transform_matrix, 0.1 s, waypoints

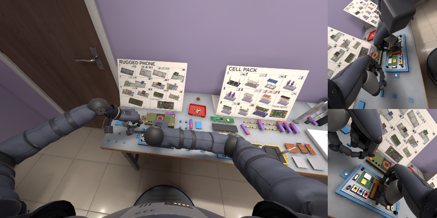R 435 35 811, 4 -2 -100, 99 -12 5, 4, tips 17 33 106, 18 61 108, 7 43 74, -10 40 66, -21 39 59. L 452 155 842, 0 -1 -100, -39 92 0, 0, tips 17 -39 106, 19 -51 107, 6 -43 68, -10 -41 60, -21 -40 55. Base. Head 0 50. Camera 127 0 1379, 65 0 -76, 0 -100 0
right matrix: 0.116 0.992 0.045 0.435 0.993 -0.115 -0.015 0.035 -0.010 0.046 -0.999 0.811; gripper: 0.004; thumb: 0.017 0.033 0.106; index: 0.018 0.061 0.108; middle: 0.007 0.043 0.074; ring: -0.010 0.040 0.066; little: -0.021 0.039 0.059
left matrix: -0.921 -0.389 -0.003 0.452 -0.389 0.921 -0.005 0.155 0.005 -0.003 -1.000 0.842; gripper: 0.000; thumb: 0.017 -0.039 0.106; index: 0.019 -0.051 0.107; middle: 0.006 -0.043 0.068; ring: -0.010 -0.041 0.060; little: -0.021 -0.040 0.055
base: 0.000 0.000 0.000
head: 0.001 0.868

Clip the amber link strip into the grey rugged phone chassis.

right matrix: 0.125 0.992 0.010 0.435 0.992 -0.125 0.002 0.036 0.003 0.010 -1.000 0.812; gripper: 0.003; thumb: 0.017 0.034 0.105; index: 0.018 0.058 0.106; middle: 0.007 0.044 0.074; ring: -0.010 0.040 0.064; little: -0.020 0.039 0.059
left matrix: -0.921 -0.389 -0.002 0.452 -0.389 0.921 -0.003 0.155 0.003 -0.002 -1.000 0.843; thumb: 0.018 -0.041 0.105; index: 0.019 -0.050 0.107
base: 0.000 0.000 -0.001
head: 0.001 0.866
